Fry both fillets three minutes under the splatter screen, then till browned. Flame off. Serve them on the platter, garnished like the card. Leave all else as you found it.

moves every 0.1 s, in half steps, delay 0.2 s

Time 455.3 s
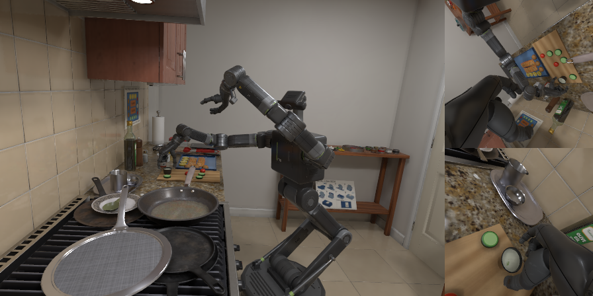C512 R428608620500600500414500450049t515503624i515590625m507543574r490540566l479539560e504582684 L485519572415540535448451430066t515494624i524412625m506413626r490460566l478461560e570529521

R502510500t500503500i500497500
R504522499t500508500i500491500
R504526499t500512500i500487500
R502518500t500511500i500488500
R502508500t500510500i500495500
R504504499t500508500i500495500
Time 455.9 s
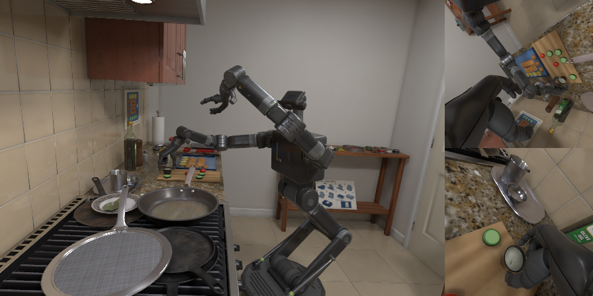C512 R428612620500600500413500450037t515510624i515581625m507543574r490540566l479539560e504584685 L485519572415540535448451430066t515494624i524412625m506413626r490460566l478461560e570529521

Rt500499500
Rt501502499i501491499m500500498r500500498l500500498
R502500500t501503499i502490498m500500497r500500497l501500497
Rt500509499i501490499m500500497
Rt500510499m500500497r500500497l501501497
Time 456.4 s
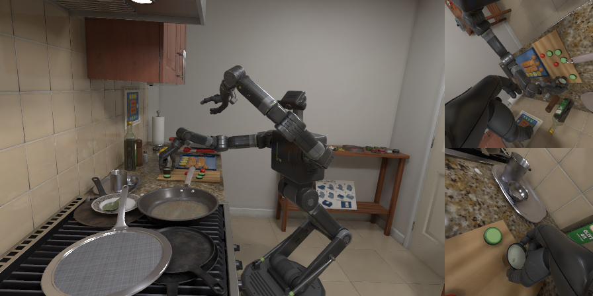C512 R429614620500600500413500450029t515515624i515575625m507543573r490540565l479539559e504585685 L485519572415540535448451430066t515494624i524412625m506413626r490460566l478461560e570529521

R504494499i500493499m500500497r500500497
R504468501i501492499m500500497l500500498
R506442511m500500497r500500497l500500498
R517434542500502500500
R530450576500504500500t501509499m500500497r500501497l500501498
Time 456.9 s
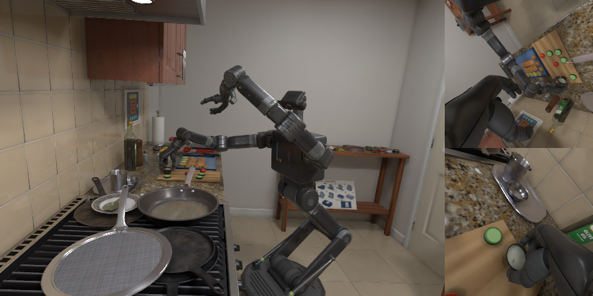C512 R429613621500600500413501450028t515515624i515573625m507544568r490540561l479540555e504584685 L485519572415540535448451430066t515494624i524412625m506413626r490460566l478461560e570529521

R538472603500506500500
R541488609500506500500e536502602
R542496611500506500500m500501498r499501499l500501498
R543498609500506498500
R544496611500506498500
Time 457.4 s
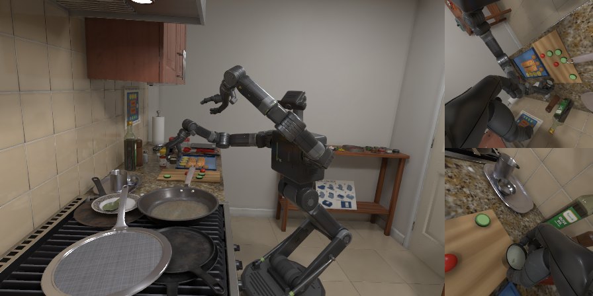C512 R435603638500600500412500453028t515516624i515573626m507544564r491541557l479541552e509582702 L485519572415540535448451430066t515494624i524412625m506413626r490460566l478461560e570529521

R543496609r500501499
R542496611500504500500
R542496611500506500500
R544496611502506500500
R543498607502506500500
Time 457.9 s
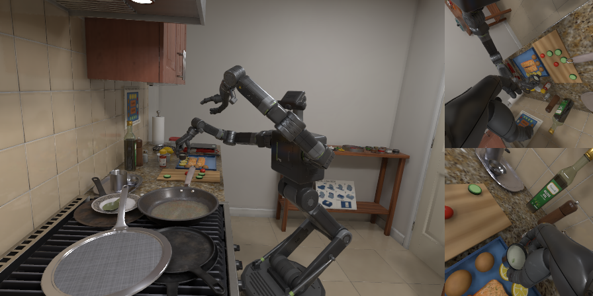C512 R445603666500600500410500457028t515516624i515573626m507545563r490542556l478542551e523581724 L485519572415540535448451430066t515494624i524412625m506413626r490460566l478461560e570529521

R543496609500506500500
R542496611500506498500
R542496611500504498500
R541498609500504500500
R543502609500506500500
